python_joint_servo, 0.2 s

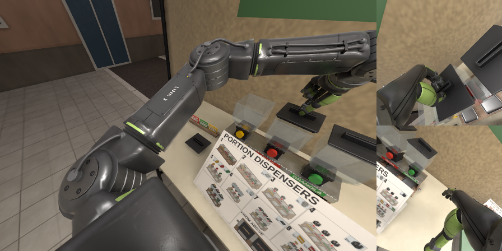R joints 117 88 -83 141 88 -88 53, 330 -299 328, 0 1 -100, 100 1 0, 96, tips 15 -26 115, 21 120 115, 4 120 116, -13 121 113, -28 116 93. L joints 111 11 -92 73 70 -91 54, 591 42 367, 1 26 -97, -100 1 -1, 10, tips 15 -31 124, 25 -56 125, 7 -57 125, -10 -43 56, -22 -42 51. Torso joints 401. Base. Head 47 43. Camera 79 58 615, 50 53 -68, 73 -68 0
right.servo_j([2.046, 1.535, -1.444, 2.462, 1.539, -1.544, 0.924])
right.gripper.move(0.096)
right.move_thumb(0.015, -0.026, 0.115)
right.move_index(0.021, 0.120, 0.115)
right.move_middle(0.004, 0.120, 0.116)
right.move_ring(-0.013, 0.121, 0.113)
right.move_little(-0.028, 0.116, 0.093)
left.servo_j([1.936, 0.187, -1.598, 1.270, 1.215, -1.584, 0.945])
left.gripper.move(0.010)
left.move_thumb(0.015, -0.031, 0.124)
left.move_index(0.025, -0.056, 0.125)
left.move_middle(0.007, -0.057, 0.125)
left.move_ring(-0.010, -0.043, 0.056)
left.move_little(-0.022, -0.042, 0.051)
torso.move(0.401)
base.move(0.000, 0.000, 0.000)
head.move(0.818, 0.751)

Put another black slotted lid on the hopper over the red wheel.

right.move_little(-0.029, 0.118, 0.091)
left.servo_j([1.937, 0.194, -1.597, 1.281, 1.215, -1.586, 0.949])
left.gripper.move(0.000)
left.move_thumb(0.019, -0.058, 0.114)
left.move_index(0.021, -0.043, 0.119)
left.move_middle(0.005, -0.043, 0.118)
left.move_ring(-0.010, -0.044, 0.056)
